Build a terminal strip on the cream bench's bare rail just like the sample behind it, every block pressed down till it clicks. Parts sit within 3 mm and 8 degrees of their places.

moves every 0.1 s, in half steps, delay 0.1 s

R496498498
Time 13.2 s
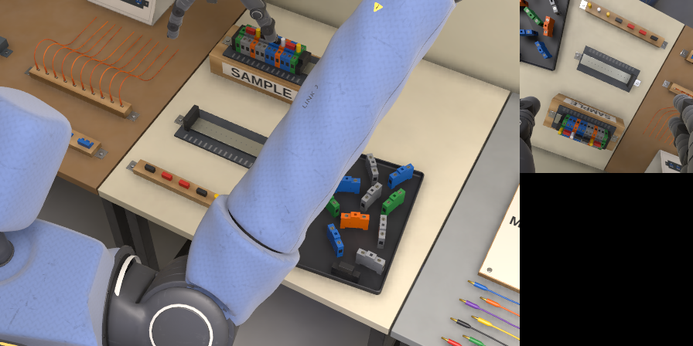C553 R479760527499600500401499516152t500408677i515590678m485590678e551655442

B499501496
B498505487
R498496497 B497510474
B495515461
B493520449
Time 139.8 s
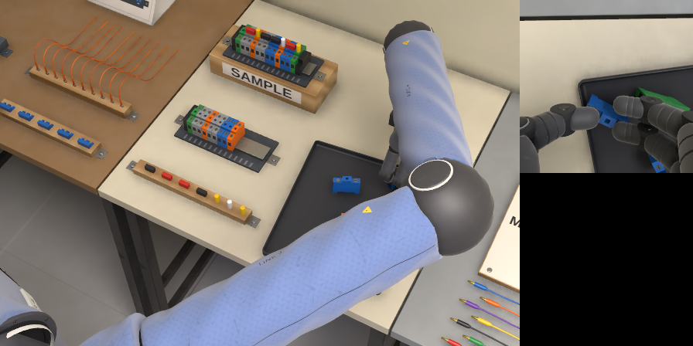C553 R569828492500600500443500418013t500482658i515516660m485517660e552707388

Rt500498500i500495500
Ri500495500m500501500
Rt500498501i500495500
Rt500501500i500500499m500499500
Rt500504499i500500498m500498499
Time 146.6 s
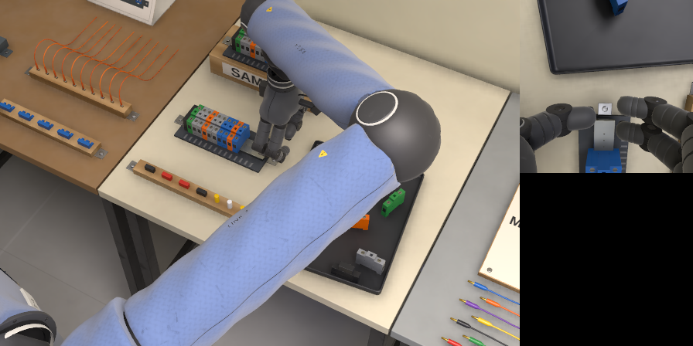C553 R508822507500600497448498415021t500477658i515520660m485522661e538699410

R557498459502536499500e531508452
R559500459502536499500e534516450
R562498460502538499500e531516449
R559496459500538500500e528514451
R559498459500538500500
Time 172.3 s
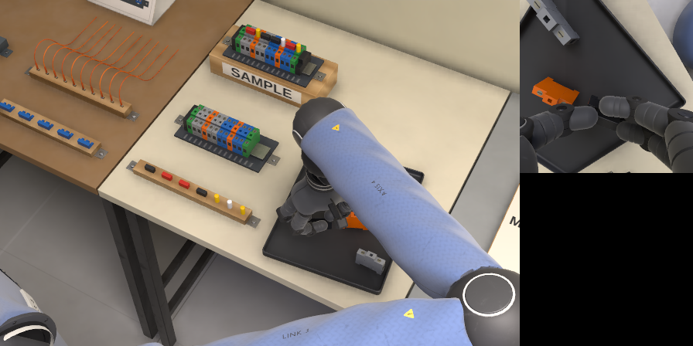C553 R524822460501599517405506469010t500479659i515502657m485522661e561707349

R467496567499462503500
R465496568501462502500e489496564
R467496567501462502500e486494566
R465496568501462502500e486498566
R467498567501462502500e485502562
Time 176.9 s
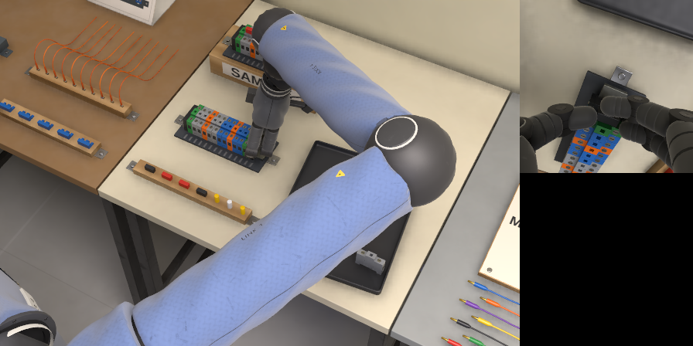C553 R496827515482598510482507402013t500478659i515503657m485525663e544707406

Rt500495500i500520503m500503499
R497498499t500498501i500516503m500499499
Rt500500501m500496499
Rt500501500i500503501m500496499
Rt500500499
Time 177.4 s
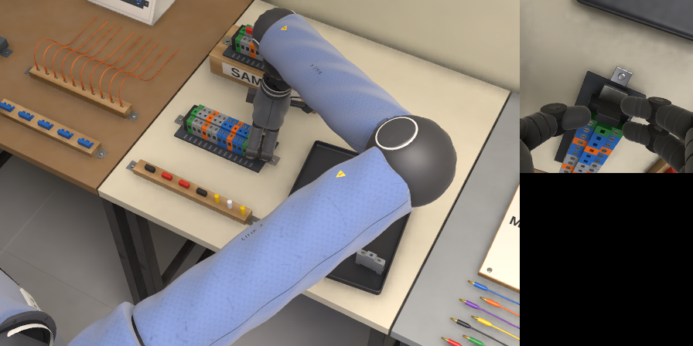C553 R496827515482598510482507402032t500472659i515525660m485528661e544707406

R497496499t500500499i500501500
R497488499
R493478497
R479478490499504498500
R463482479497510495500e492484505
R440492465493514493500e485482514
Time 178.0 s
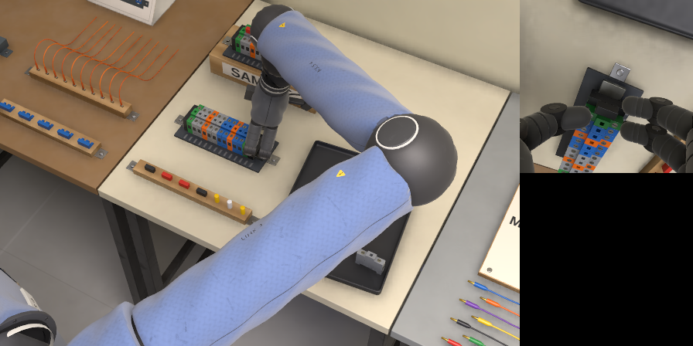C553 R494824514482598510481507402031t500472658i515526660m485526661e544706406

R419494455491518489500
R407498448491520489500
R405496445490522488500
R404498443490524488500e466484543
R406502446491522489500e459482548
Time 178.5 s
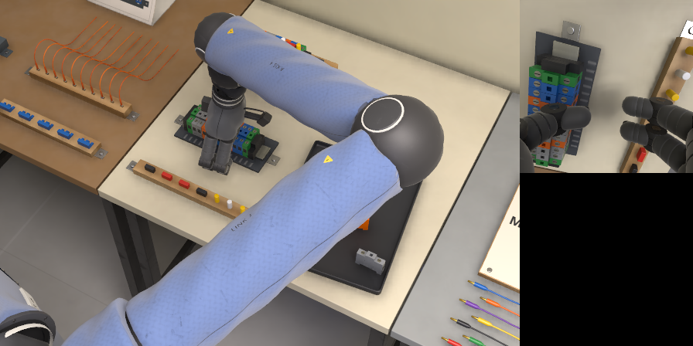C553 R475823502492599506465503406031t500472658i515526660m485526661e539701411

R420512457492518491500e464496547
R437524465493514493500
R463526479495508496500
R482520490496504498500
R492510495
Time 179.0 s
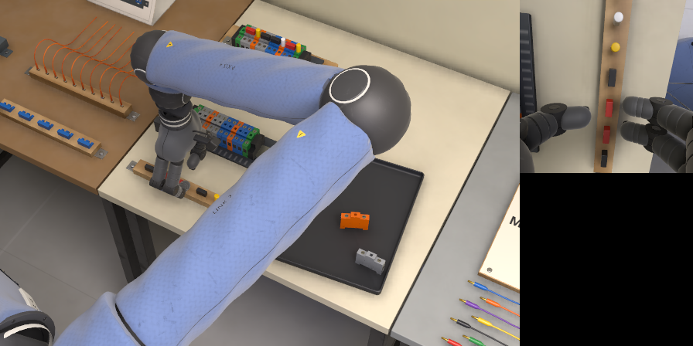C553 R457827491500600501451501413031t500472658i515526660m485526661e531700422

hold
hold
R496504500t500504500i500496500m500495499
R494510502500502500500t500505500i500495500
R494516502m500496500
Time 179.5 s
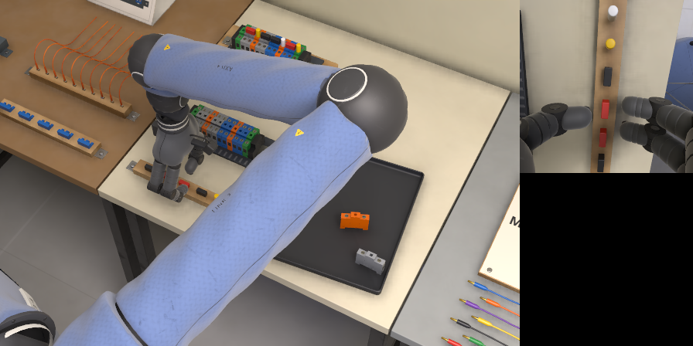C553 R456830491500600500451500413027t500474658i515524660m485524660e530701423

R495516503t500501500i500499500m500499500
R496514500t500501500i500499500m500499500
R497510499t500500499i500498499m500498499
R497506499t500502499i500496499m500496499
Rt500500501i500500501m500500501
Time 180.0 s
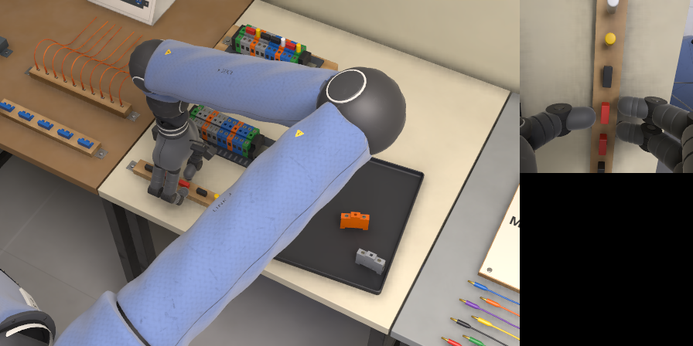C553 R456834491500600500450500413021t500477658i515520660m485521660e530704425

R497500499t500500501i500501501m500501501
hold
Ri500501500
hold
Rt500505500i500495500m500495500
hold
Rt500505500i500495500m500495500
Rt500504500i500495500m500495500
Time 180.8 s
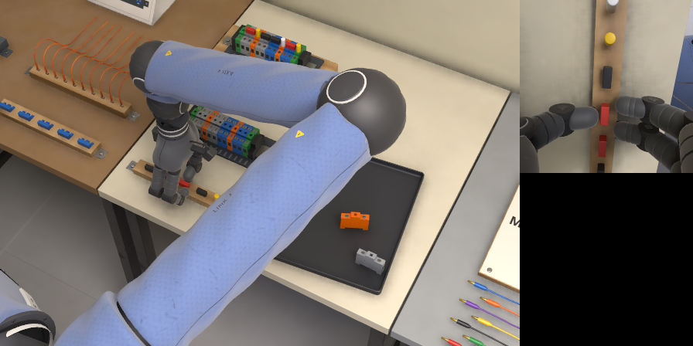C553 R456834491500600500450500413014t500481659i515517660m485517660e530705425

Rt500503500i500495500m500495500
Rt500503500i500495500m500495500
Rt500499500i500498500m500494500
Rt500501499i500499499m500499499
Rt500504497i500498498m500498498
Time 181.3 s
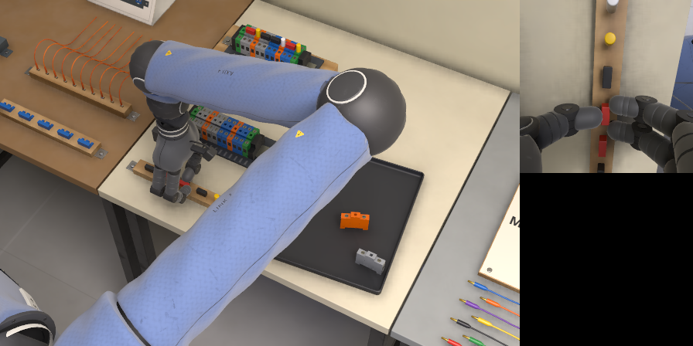C553 R456834491500600500450500413005t500484659i515512661m485512661e530705425

Rt500507496i500496497m500498497
Rm500497498
R498494501t500506497i500495498m500495498
R497490502
R496482500
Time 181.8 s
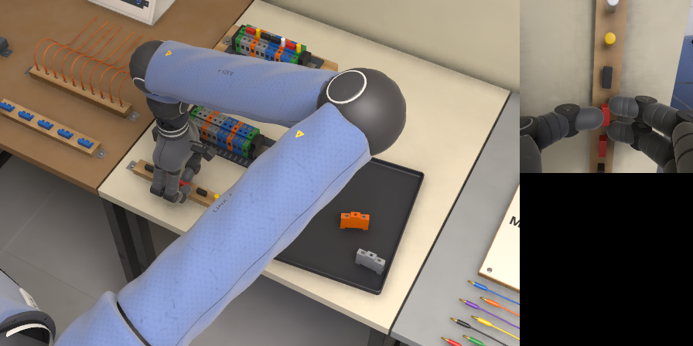C553 R456834491500600500450500413004t500485658i515511660m485511660e530704425

R497476499
R500472507
R503468519
R507456548e483474506
R513446575498500501500e472470516
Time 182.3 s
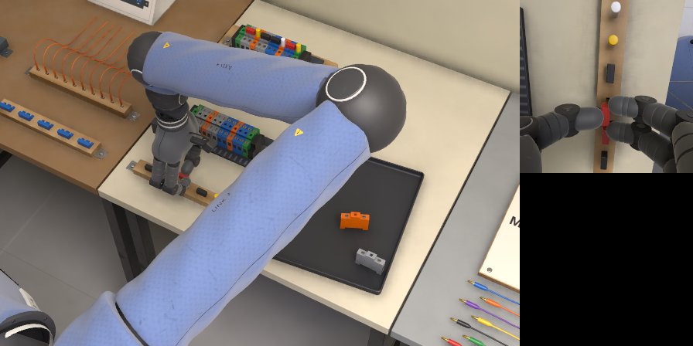C553 R456829492500600500450500413003t500485658i515511660m485511660e529701424

R518456598
R522476605498500501500
R523490609498500501500
R522496605
R517498586500500500500
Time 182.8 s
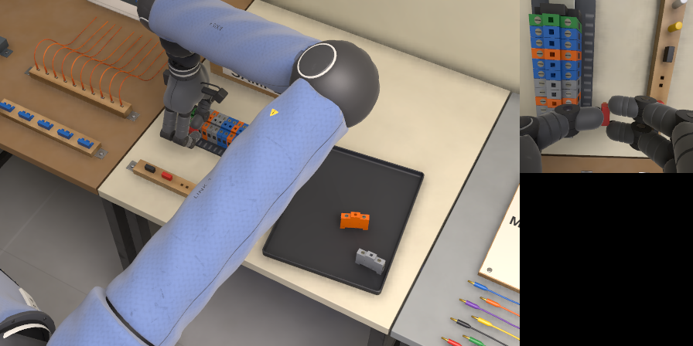C553 R461820514499600498450498413003t500485658i515511660m485511660e520698433

R511498562e467504533
R504502533e480504520
R500504512
R498506501
hold
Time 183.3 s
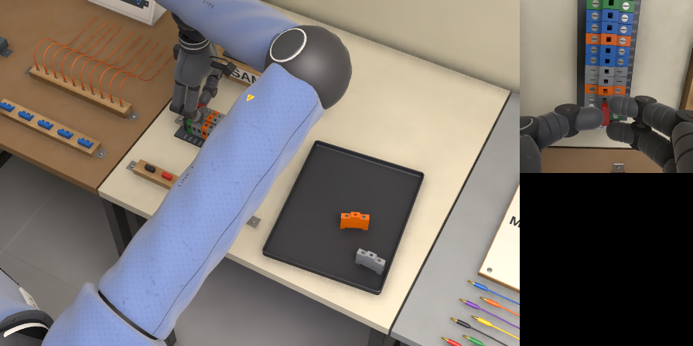C553 R465820531498600497450496413003t500485658i515511660m485511660e513699440

hold
hold
R497500499497504499500
R497502499496508500500
R497504499496506500500
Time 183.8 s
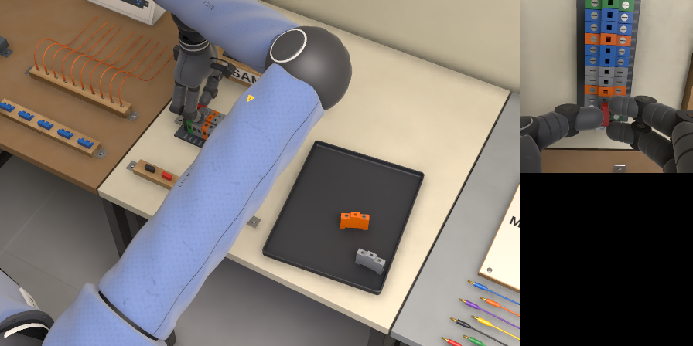C553 R465821531498600496449496414003t500485658i515511660m485511660e513700440

R498504501
R497504499
R497504499
R497506499
R498506501
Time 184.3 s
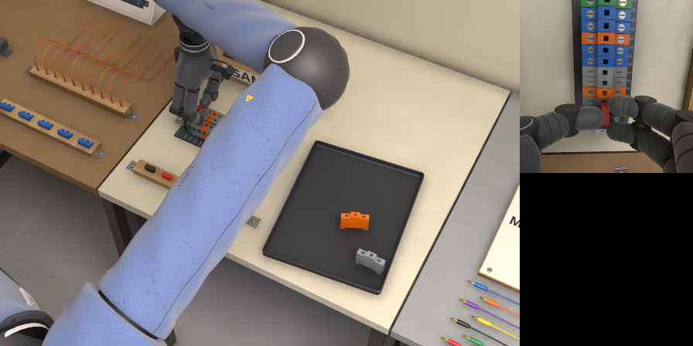C553 R465822531498600495447495415003t500485658i515511660m485511660e512701441

R497504499
hold
R497498499
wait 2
R498502501
R498506501
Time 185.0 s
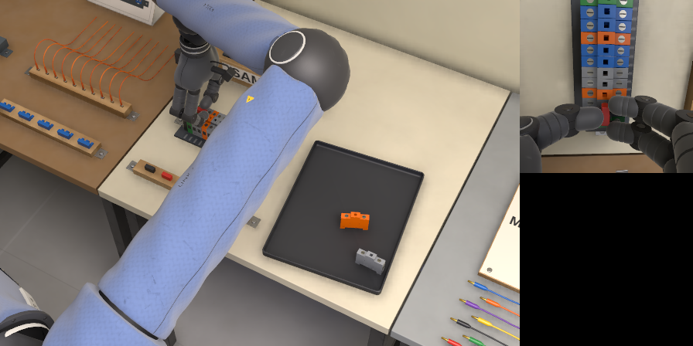C553 R465824531498600495447495415003t500485658i515511660m485511660e513702442

R497510499
R497510499
R497506499
hold
R497502499
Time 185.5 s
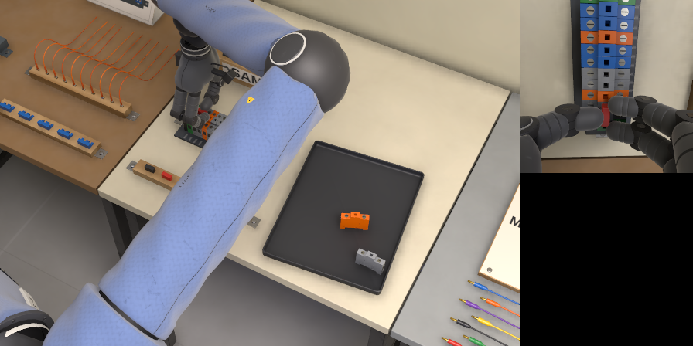C553 R465825531498600495447495415003t500485658i515511659m485511660e513703442

R497498499
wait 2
Rt500504499i500497499m500496498
Rt500501500i500499500m500499500
Rt500499500i500501500m500501500
Rt500498500i500502500m500502500
Rt500497500i500503500m500503500
Rt500496500i500504500m500505500
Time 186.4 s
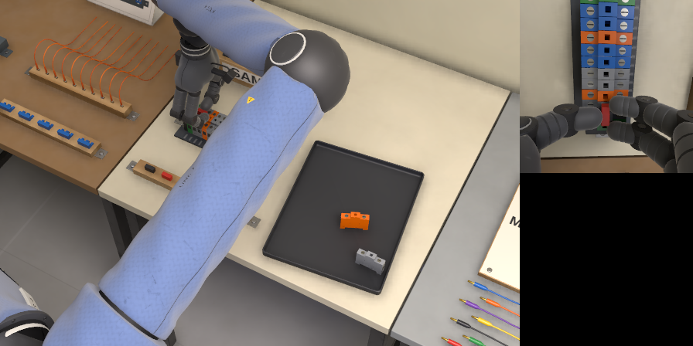C553 R465825531498600495447495415005t500484658i515512660m485512660e513703442

Rt500492500i500508500m500508500
Rt500492501
Rt500496500
Rt500501500
R497496499
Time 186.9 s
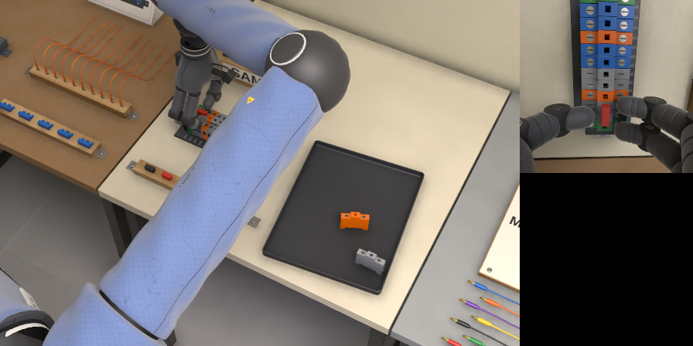C553 R465825531498600495447495415023t500475658i515521660m485521660e513703442

R497488499
R496480498
R491474494
R482478483
R466486465502498499500
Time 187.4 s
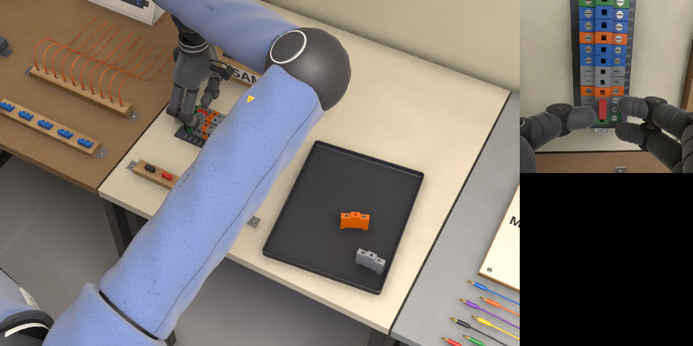C553 R464821530498600495447495415021t500477658i515521660m485521660e513701441

R448496445
R434498431503496498500e514492484
R431500426503496498500e512492485
R426502422503496498500e510494489
R429510427502498499500
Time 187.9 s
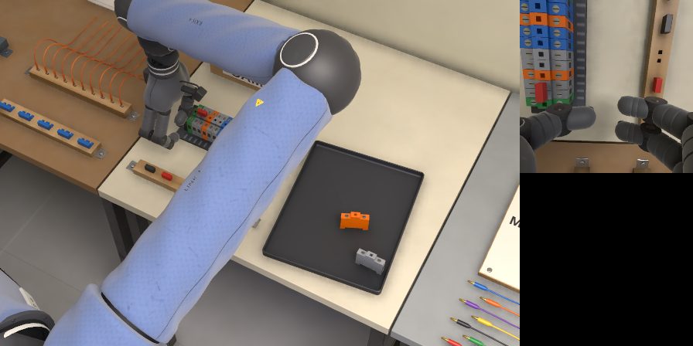C553 R449821514500600499449499414021t500477658i515521660m485521660e516698437

R439524439502498499500
R452536452
R472534471500498500500
R487522487
R495508496
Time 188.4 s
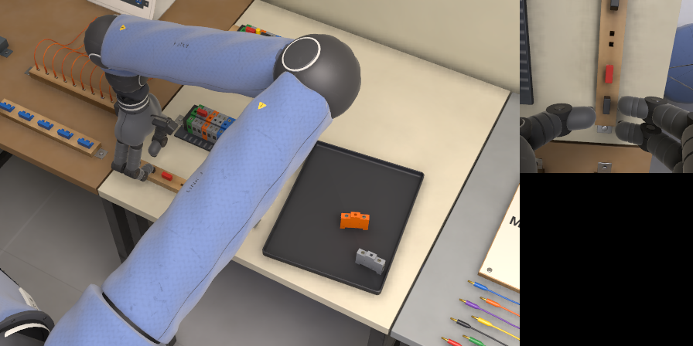C553 R438828502501600501451501413021t500477658i515521660m485521660e516701438

hold
hold
R498506501
R498512501500502500500
R498518501
R497518499500502500500
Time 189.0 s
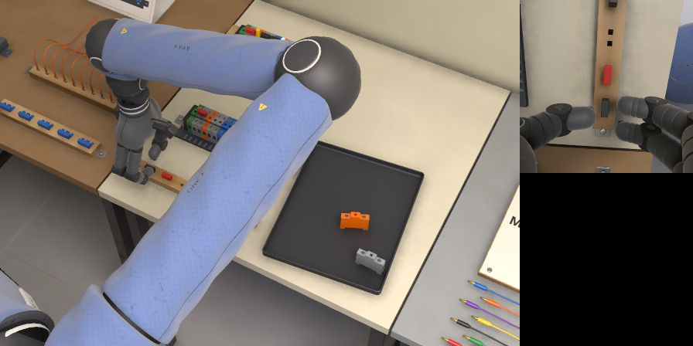C553 R438830501500600500450500413021t500477658i515521660m485521660e517703439

R496516500
R496512500
R498506501500500500500
R499504498
hold
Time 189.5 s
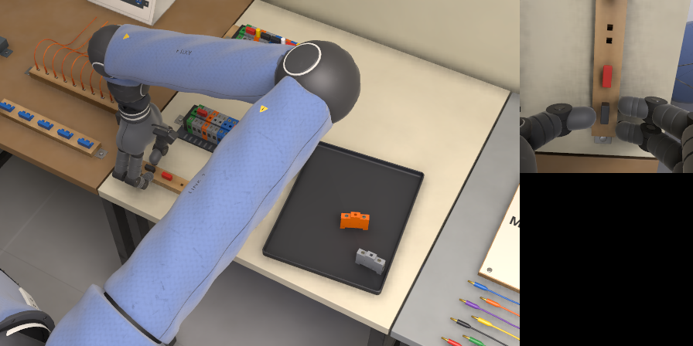C553 R437834502500600500450500414021t500477658i515521660m485521660e517706440

hold
hold
Rt500505500i500495500m500495500
hold
R498498501t500505500i500495500m500495500
Rt500503500i500495500m500495500
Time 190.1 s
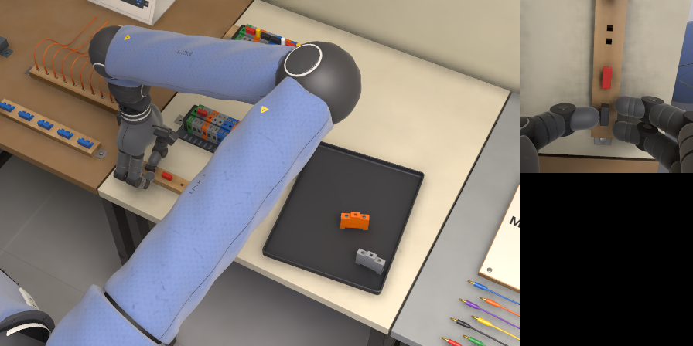C553 R438834501500600500450500414014t500481658i515518660m485518660e517707440

Rt500503500i500495500m500495500
Rt500503500i500495500m500495500
Rt500504500i500495500m500495500
Rt500500499i500499499m500499499
Rt500502498i500498498m500498498
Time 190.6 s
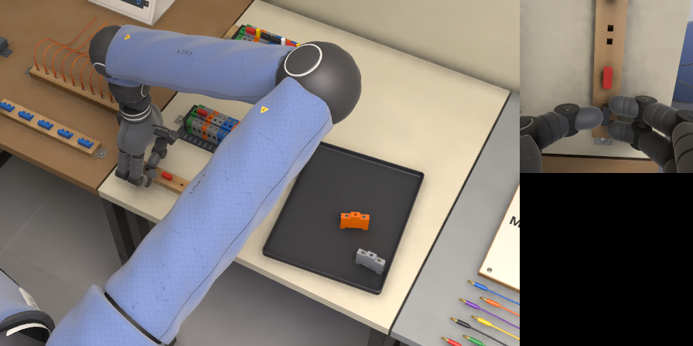C553 R438834502500600500450500414004t500485659i515512661m485511661e517707440

Rt500504497i500497497m500496497
R496496500t500505497i500496498
R496492500t500506497i500496498m500495498
R497486499
R497478499e500484493
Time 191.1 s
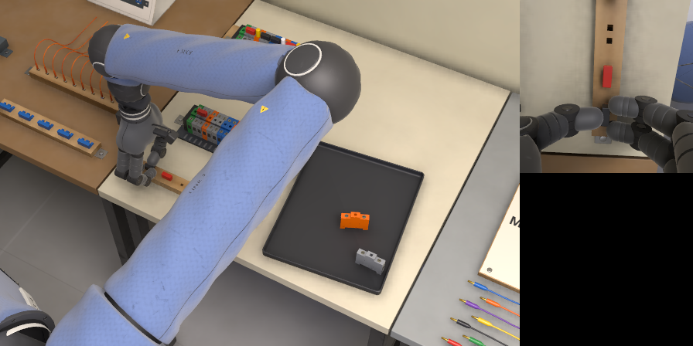C553 R437833502500600500450500414004t500485658i515511659m485511660e517706440

R501474502
R506474506
R521466518498500501500
R542450532
R563450545498500501500
